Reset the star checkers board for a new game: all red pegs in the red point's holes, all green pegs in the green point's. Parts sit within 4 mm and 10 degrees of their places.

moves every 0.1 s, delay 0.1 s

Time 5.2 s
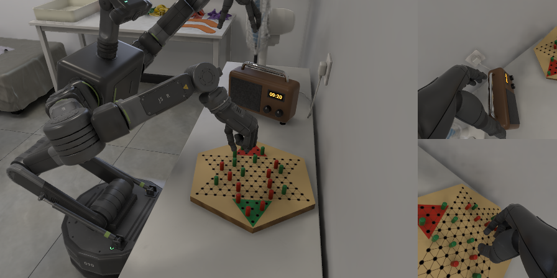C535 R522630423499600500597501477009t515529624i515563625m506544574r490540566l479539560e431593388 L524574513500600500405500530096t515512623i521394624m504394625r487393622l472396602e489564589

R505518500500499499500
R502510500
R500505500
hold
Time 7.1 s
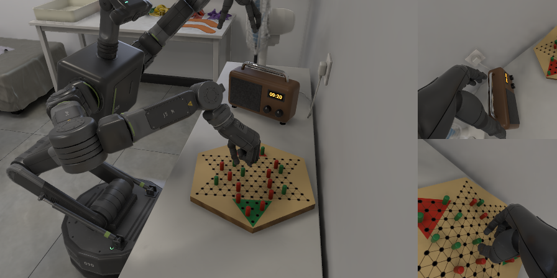C535 R524639422500600500598500478009t515529624i515563625m506544574r490540566l479539560e432598387 L524574513500600500405500530096t515512623i521394624m504394625r487393622l472396602e489564589

R499512501
R499511500t500504500i500499501
R499507500t500506500i500497501
R499503501i500495500
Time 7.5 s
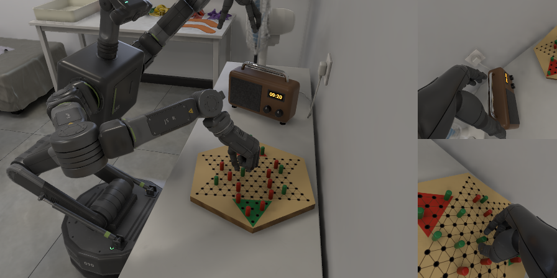C535 R524645422500600500598500478007t515531625i515563626m506544574r490540566l479539560e432600386 L524574513500600500405500530096t515512623i521394624m504394625r487393622l472396602e489564589

Rt500505500i501493500
Rt500505500i501493500
Rt501503499i501497499
Rt501507497i501493497m500500499r500500498l500500499
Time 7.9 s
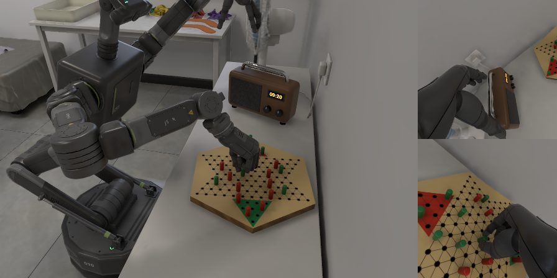C535 R524645422500600500598500478001t515535625i516558627m506544574r490540566l479539560e432601386 L524574513500600500405500530096t515512623i521394624m504394625r487393622l472396602e489564589

R499497500t502511496i502489495m500500497r500500497l501500497
R499494501t501512496r500500497
R499489501i502489496m500500497r500500497l501500497
R499486501m500500497r500500497
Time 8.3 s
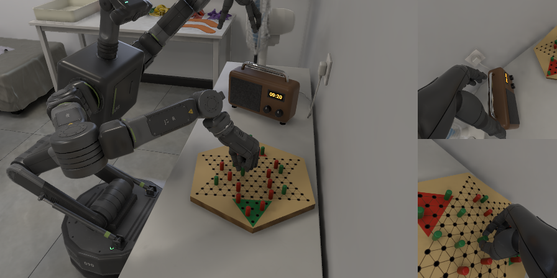C535 R524644422500600500598500478000t515536624i516558625m506544571r490540563l479539557e432601386 L524574513500600500405500530096t515512623i521394624m504394625r487393622l472396602e489564589

R500481500m500500497r500500497l500500498
R500478499m500500497r500500497l500500498
R502479493e500492502
R503484484t502512496m500500497r500501497l500501498e499494501
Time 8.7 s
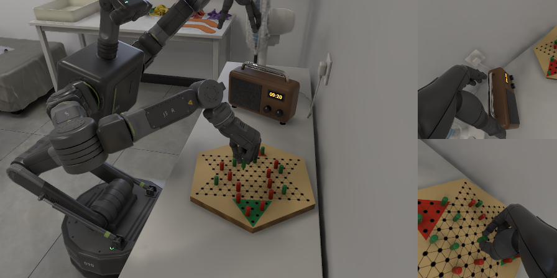C535 R524636422500600500598500478000t515536624i516558625m506544567r490540560l479539554e432598387 L524574513500600500405500530096t515512623i521394624m504394625r487393622l472396602e489564589

R507490469e497498499
R510496457m500500497l500501498
R511503453
R510509456m500501498r500501499l500501499
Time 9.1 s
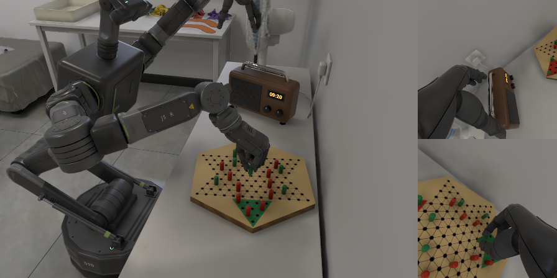C535 R528633407500600500598500478000t515536624i516558625m506544564r490541557l478541552e430597386 L524574513500600500405500530096t515512623i521394624m504394625r487393622l472396602e489564589

R508513469 L499499501
R504516482
R501514494r499501499
R500510498
